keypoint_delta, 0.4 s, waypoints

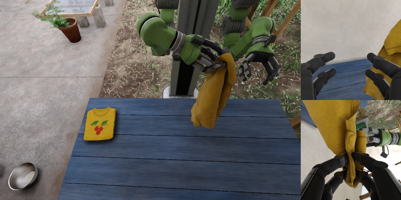R 212 372 391, 89 44 -13, 27 -26 93, 0, tips 18 -8 148, 18 8 149, -18 8 149, -18 -8 149. L 394 470 398, -29 26 -92, -95 0 30, 60, tips 18 38 147, 18 -38 146, -18 -37 147, -18 38 147. Base. Camera 1750, -5 83 55, 100 6 0

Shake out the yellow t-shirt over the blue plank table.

R501497504496509505500500499t500532480i500457469m500457469r500543469 L500500500504500499496500502t500500500i500500500m500500500r500499500 B500500500
